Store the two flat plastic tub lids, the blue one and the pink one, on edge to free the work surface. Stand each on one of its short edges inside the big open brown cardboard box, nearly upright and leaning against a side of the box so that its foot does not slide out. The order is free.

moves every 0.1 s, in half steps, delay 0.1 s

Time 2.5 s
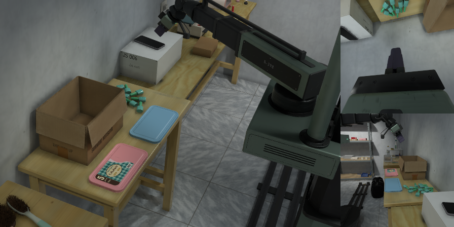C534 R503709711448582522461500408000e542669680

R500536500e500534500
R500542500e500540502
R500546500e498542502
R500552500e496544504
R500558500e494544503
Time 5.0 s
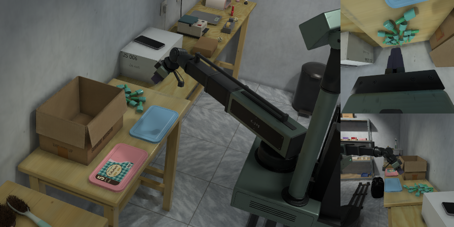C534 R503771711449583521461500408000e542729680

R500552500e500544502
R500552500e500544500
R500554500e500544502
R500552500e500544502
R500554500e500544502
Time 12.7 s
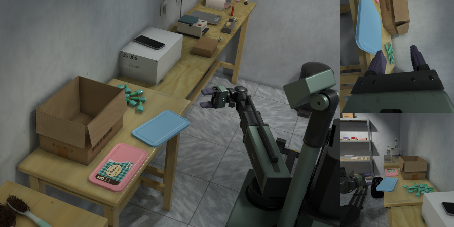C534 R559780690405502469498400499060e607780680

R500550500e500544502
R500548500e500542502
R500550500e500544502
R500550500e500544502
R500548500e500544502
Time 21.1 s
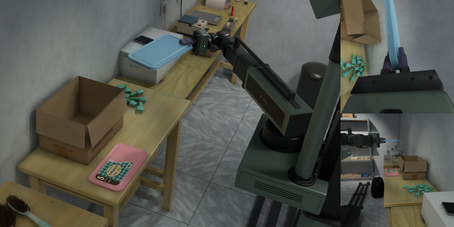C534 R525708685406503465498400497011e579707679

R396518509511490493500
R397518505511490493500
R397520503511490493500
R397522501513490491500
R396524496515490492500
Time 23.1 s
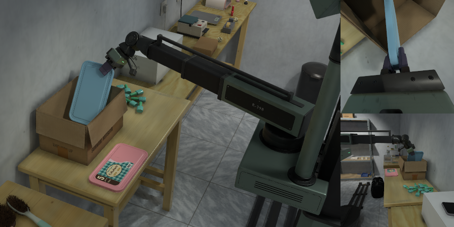C534 R447742672434572480468448421011e499707666

R503518508534502486500
R505514511530500487500
R507510513523500489500
R505506511517500492500
R501502506511500495500
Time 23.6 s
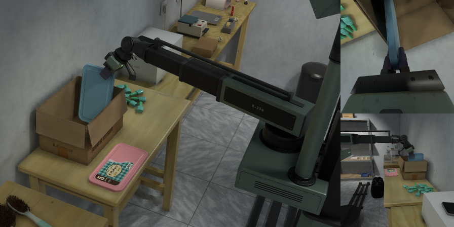C534 R449747675444583504463479409011e496707657

hold
hold
hold
R502502500
R502506500
R500508500
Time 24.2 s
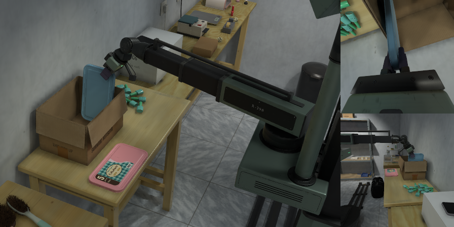C534 R449747675445583507463483409011e496707657

hold
hold
hold
R500500500500500500534
hold
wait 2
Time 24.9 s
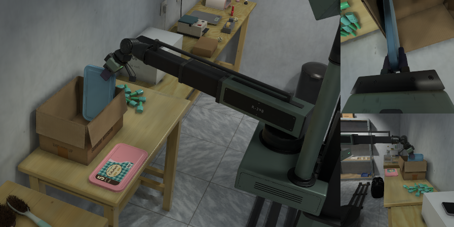C534 R449748675445583507463483409011e496708657

hold
hold
hold
hold
R506500497500500500515
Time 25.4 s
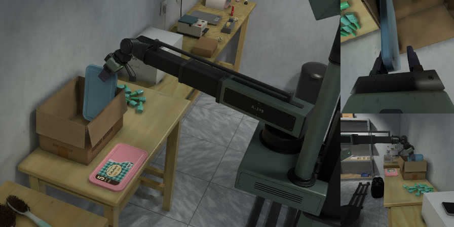C534 R449748675445583507463483409045e496708657

R527500489
R551500477
R574500466
R584500453502500500460
R574500432502498500460
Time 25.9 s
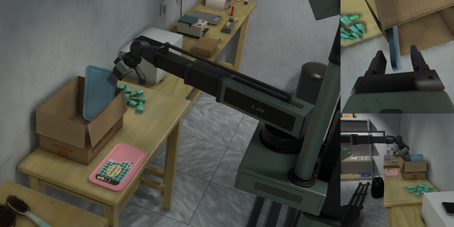C534 R464748668445583507463483409060e511708649

R556500416502496498460
R533502403504496498500
R513500399504496498460
R500500395504494498460
R491500396504494498470
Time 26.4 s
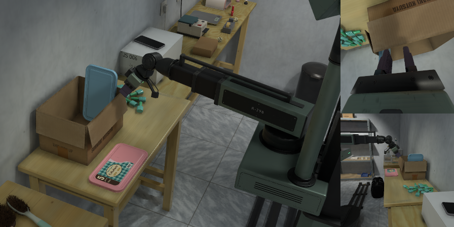C534 R473748644445583509465487407023e520708630

R487500396504494498500
R483500398506494501500
R477498397506494501500
R475500397504494498500
R473500398504494498500
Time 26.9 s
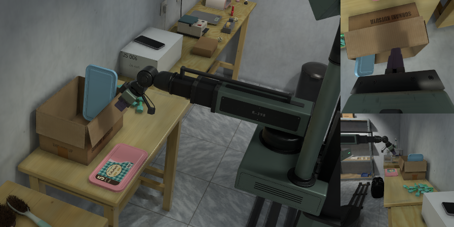C534 R469748616445583510470492405000e519708604

R471500400504494500500
R471500400504494500500
R469500400504494500500
R467500400506494501500
R468500406506494501500
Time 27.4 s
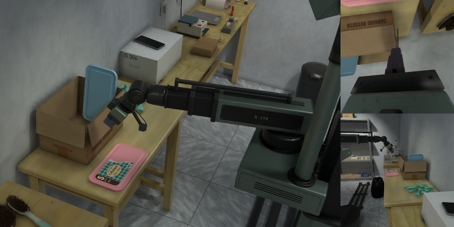C534 R461748588445583512475497403000e513708581

R474498427504494500500
R481498452
R490500477
hold
hold
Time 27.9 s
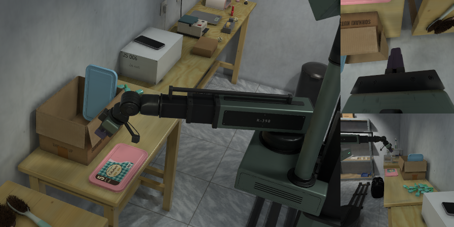C534 R456748573444582513478500402000e508708567

hold
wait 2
R500506500
R500518500e498516500
R500528500e498528500
R500538500e498536502
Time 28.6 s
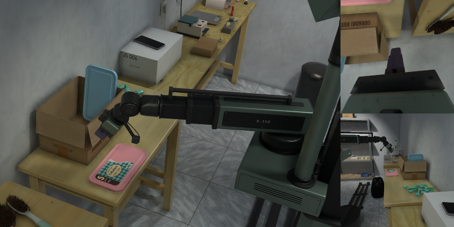C534 R456749573444582512478500402000e508709567

R500548500e496542502
R500556500e494544501
R500556500e494544501
R500556500e496544502
R500554500e498544502
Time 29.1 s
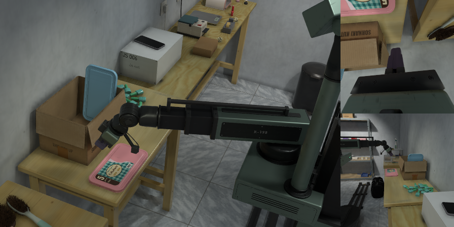C534 R456763573446583512478500402000e507724567

R500552500e498542500
R500554500e498542502
R500554500e498544502
R500552500e498544500
R500552500e500544500
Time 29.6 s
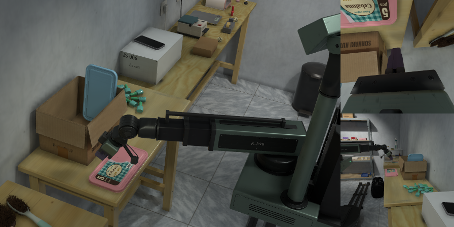C534 R456774573446583512478500402000e507734567

R500554500e498544502
R500554500e498544502
R500554500e498544500
R500552500e500542500
R500552500e498544500
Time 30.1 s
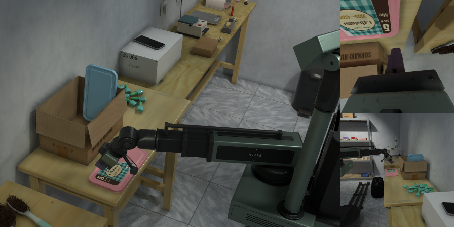C534 R456787573446583512478500402000e507746567

R500554500e498544500
R500550500e500544500
R500540500e504542500
R500528500e504530500
R500514500e500514500
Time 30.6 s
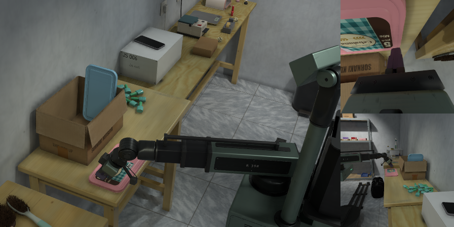C534 R456799573445582512478500402000e508758567

Re500502500
hold
hold
R498500502
R483500508500496500500
R464500516500494500500
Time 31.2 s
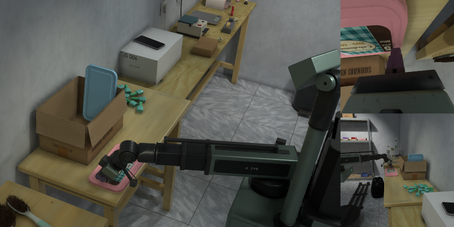C534 R455800574444582512479500402000e507760568

R441498526500492500500
R428498530500490500500
R439500525500492500500
R460502516500494500500
R481510508499496490500
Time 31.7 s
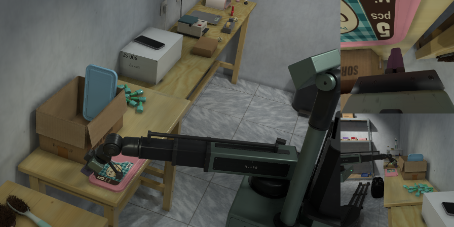C534 R440800580444582508486500401000e493760574

R494520503496500477500
R498520500497500475500
R500516500498500480500
R506508497497500488500
R515502494
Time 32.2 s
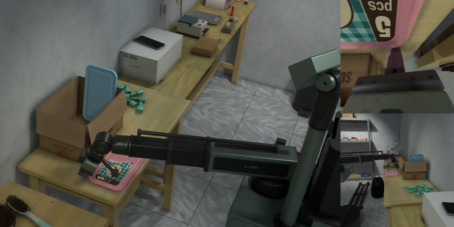C534 R439805580459591506487500401000e484760576

R527500489
R536500484
R540500482
R542500483
R540500482
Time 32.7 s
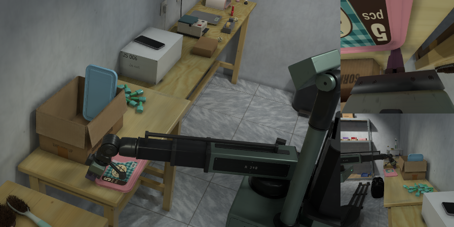C534 R447805577459591505487500401000e491760573

R540500482
R540500482
R540500484
R532500487
R521498490
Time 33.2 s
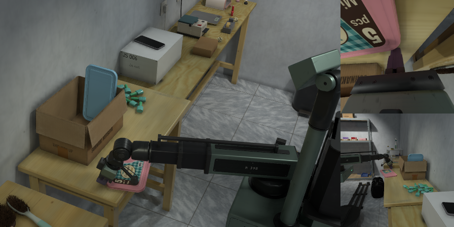C534 R459805572459591505487500401000e504760569

R507494495501500508500
R496488500504500519500
R490478501505500527500
R490470501507500531500
R502468502515500530500
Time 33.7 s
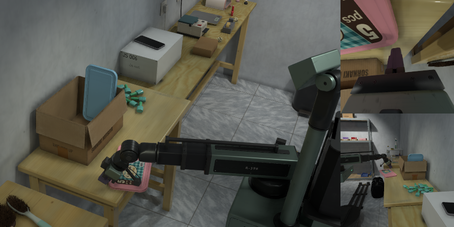C534 R459801571446584508487500401000e509760568

R514470502524500523500
R526476501531500513500
R534480500536500506500
R538482500536502500500
R536482498536502498540
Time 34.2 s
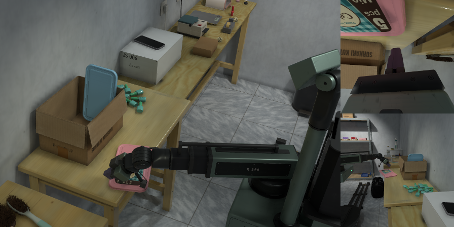C534 R466794572434569530486528405000e523760559

R537480496537502496540
R539478496537504494540
R539476496537504494540
R539476494537504494540
R537474492537504494500
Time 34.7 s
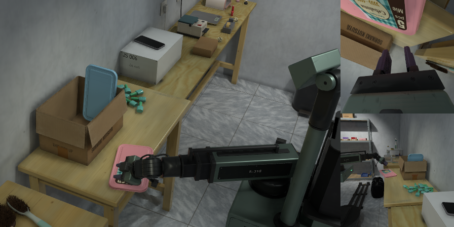C534 R475789571438559552486556419041e530760551

R537472490535504492500
R538468488535504492500
R538466486535504492500
R538464484535504492500
R536462482535504490500
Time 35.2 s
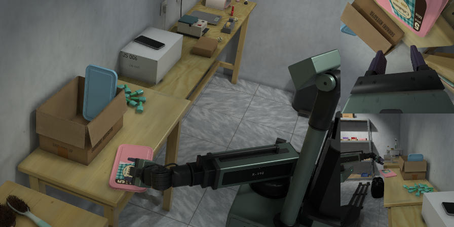C534 R486780568443541571488581443059e537760542

R537462478535506490500
R537460476537506490500
R535460474537504492500
R533458471535504492500
R534456470535506490500
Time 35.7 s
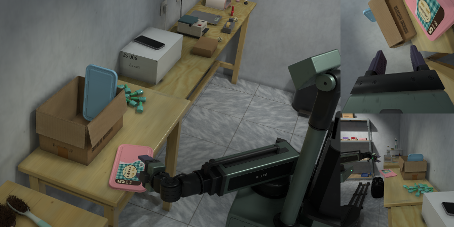C534 R496770561448519583494596474059e544760532

R532456467535506490500
R525464471529504493500
R518474480521504494500
R509486491
hold
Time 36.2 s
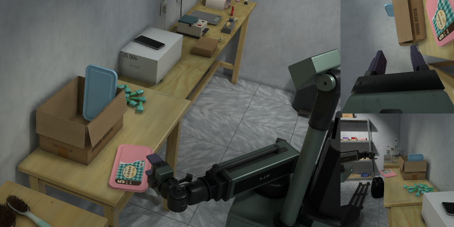C534 R504760554452501588500600499059e548760525

hold
hold
R500506498
R500516498e500516500
R500528500e500530500
R500538502e500538500
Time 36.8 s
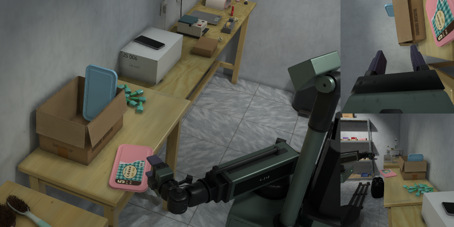C534 R504764554452500588500600499059e548763524

R500548500e500542500
R500554500e500544500
R500552500502500500500e500544500
R500550500e500544500
R500548500e500542500
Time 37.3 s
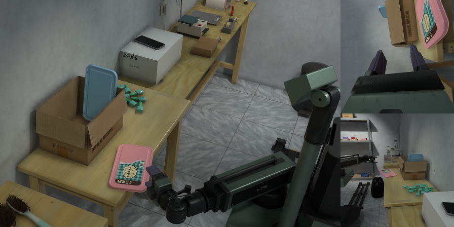C534 R504775554452502588501600498059e548773524

R500550500e500542500
R500550500e500544500
R500552500e500544500
R500550500e500544500
R500548500e500544500
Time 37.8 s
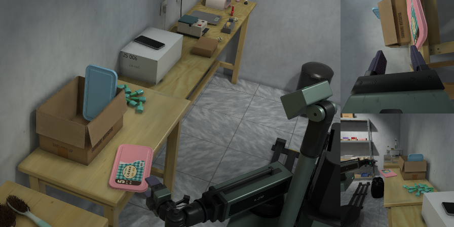C534 R504788554452502588501600498059e548786524

R500548500e500544500
R500550500e500544500
R500550500e500544500
R500548500e500544500
R500542500e500542500
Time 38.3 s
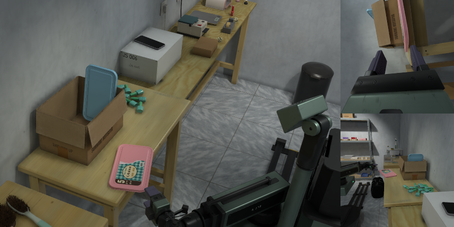C534 R504800554452502588501600498059e548798524

R500532500e500538500
R500518500e500522500
hold
hold
R488500521
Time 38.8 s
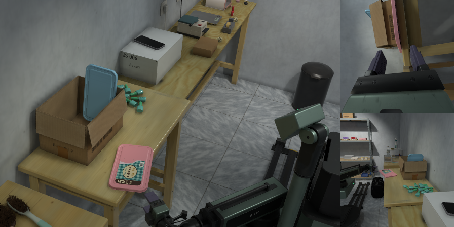C534 R504806554452500588500600500059e548806524

R475500544
R464500568
R457500582500502500500
R462500568
R475500546500500500460
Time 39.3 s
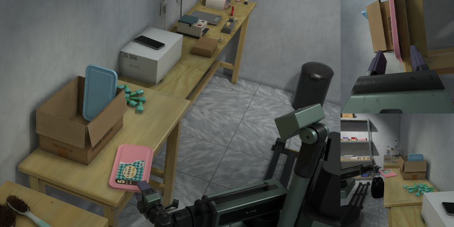C534 R495806570453500588500600500059e542806534

R487500527500500500460
R492500515500500500460
R495500508500500500460
R500500502500500500465
hold
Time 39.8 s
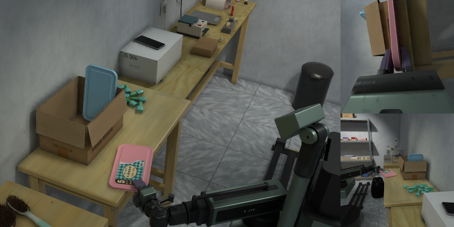C534 R492806575453500589500600500012e538806540

hold
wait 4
R500496500
R500488500e500488500
R500480500e500480500
R500472500e500474500
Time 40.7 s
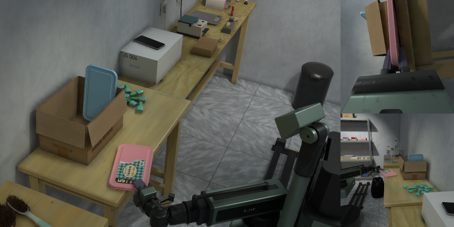C534 R492805575453500589500600500011e538805540

R500466500e500468500
R500462500e500462500
R500456500e500460500
R500450500e500458500
R500444500e500456500
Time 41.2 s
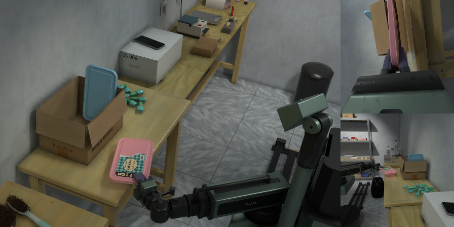C534 R492795575453500589500600500011e538795540

R500444500e500456500
R500448500e500456500
R500448500e500456500
R500450500e500456500
R500448500e500456500
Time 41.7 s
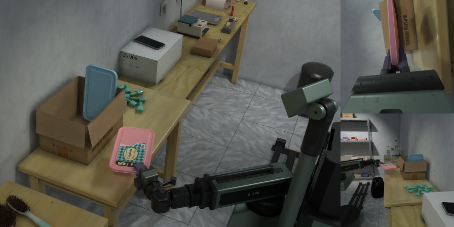C534 R492781575453498588499600502011e538780540

R500450500e500456500
R500450500e500458500
R500450500e500456500
R500450500e500456500
R500448500e500456500
